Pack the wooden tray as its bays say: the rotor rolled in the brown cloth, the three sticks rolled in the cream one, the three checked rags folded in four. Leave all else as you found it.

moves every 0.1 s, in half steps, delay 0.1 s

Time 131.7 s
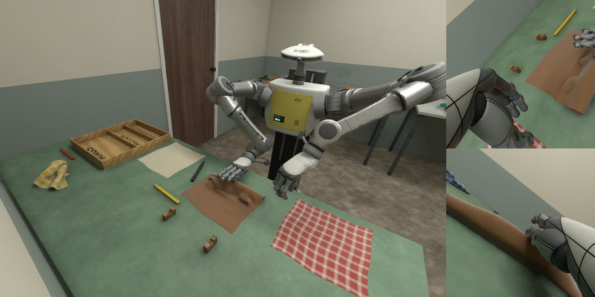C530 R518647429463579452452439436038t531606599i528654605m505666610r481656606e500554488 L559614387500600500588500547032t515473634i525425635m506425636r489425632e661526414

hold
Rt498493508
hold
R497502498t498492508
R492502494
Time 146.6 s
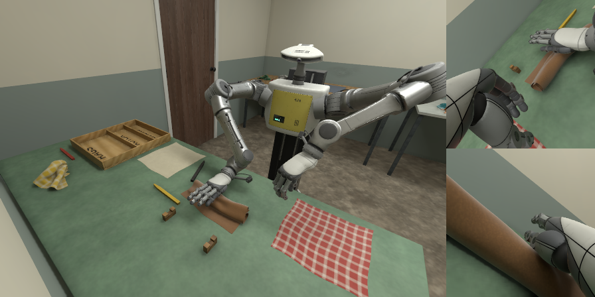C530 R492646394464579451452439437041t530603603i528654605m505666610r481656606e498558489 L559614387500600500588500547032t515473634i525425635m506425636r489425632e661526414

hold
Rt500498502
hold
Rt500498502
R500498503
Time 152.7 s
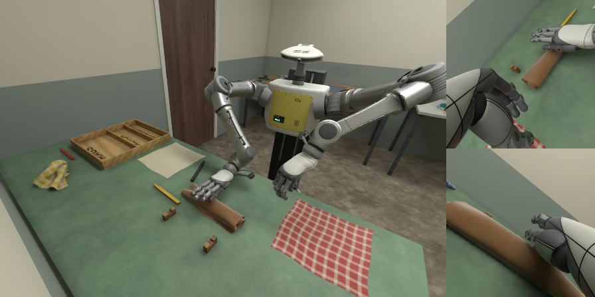C530 R495645398464580452453440436039t530604601i528654605m505666610r481656606e498554490 L559614387500600500588500547032t515473634i525425635m506425636r489425632e661526414

R500512503
R497506500
R495502496
R493500492
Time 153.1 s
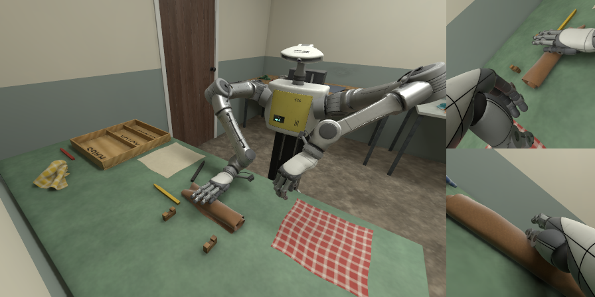C530 R494647398464580452452440436038t531606600i528654605m505666610r481656606e498557489 L559614387500600500588500547032t515473634i525425635m506425636r489425632e661526414

R489498489497500500500
R484498485t499498503
R482498481
R483498479t499498502
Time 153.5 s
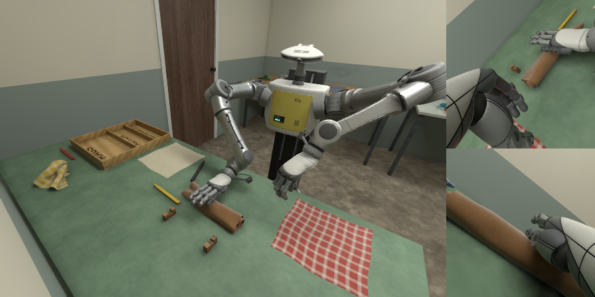C530 R492647394464579451453439436039t531605601i528654605m505666610r481656606e498558489 L559614387500600500588500547032t515473634i525425635m506425636r489425632e661526414

R482498481499500502500t500501499
R483498482t500501499
R485496483
R485496483t500498501
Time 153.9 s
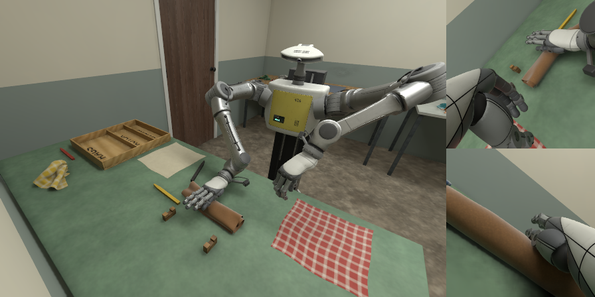C530 R488647389463579451453439437039t531605600i528654605m505666610r481656605e499560488 L559614387500600500588500547032t515473634i525425635m506425636r489425632e661526414

R483498482
R483500482t499497503
R483506482t500498502
R485508486t500498502
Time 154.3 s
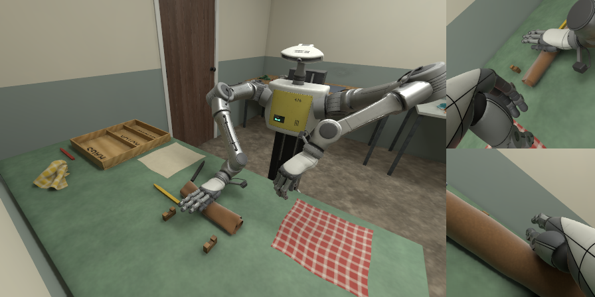C530 R485646385463579451453439436038t531606599i528654605m505666610r481656606e500561487 L559614387500600500588500547032t515473634i525425635m506425636r489425632e661526414

R494506495
Rt499497505
hold
Rt499496505
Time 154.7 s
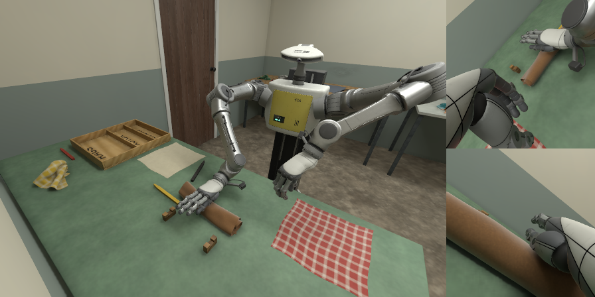C530 R484646384464579451453439436039t531605600i528654605m505666610r481656606e500562487 L559614387500600500588500547032t515473634i525425635m506425636r489425632e661526414

hold
hold
R499498504
R498490503
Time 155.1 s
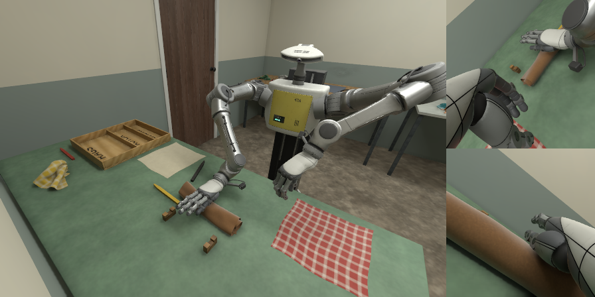C530 R484646384464579451453439436040t530604602i528654605m505666610r481656606e500562487 L559614387500600500588500547032t515473634i525425635m506425636r489425632e661526414

R499480502t500499501
R500472503500502500500t500501499
R501464506508502493500t501502498
R504458505517500488500
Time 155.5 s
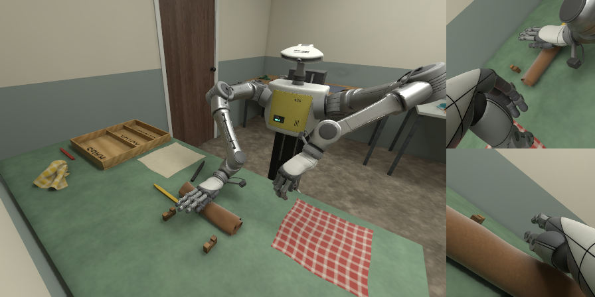C530 R484642384463580452452440436041t530603603i528654605m505666610r481656606e500559487 L559614387500600500588500547032t515473634i525425635m506425636r489425632e661526414

R505452506519500485500t500502498
R508448509522500484500
R511448509523500483500
R511450509523500480500
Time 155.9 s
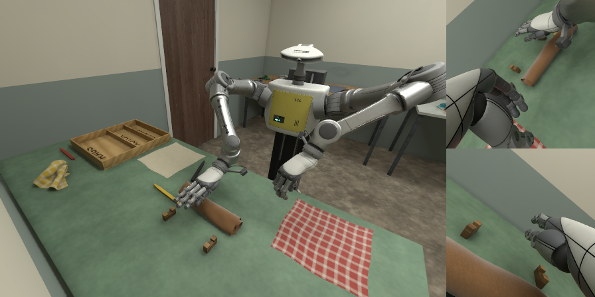C530 R486633385472589465446455429039t530605601i528654605m505666610r481656606e499549490 L559614387500600500588500547032t515473634i525425635m506425636r489425632e661526414

R510454507523500480500
R508458506522498481500
R508460506522498481500
R507466508523500483500
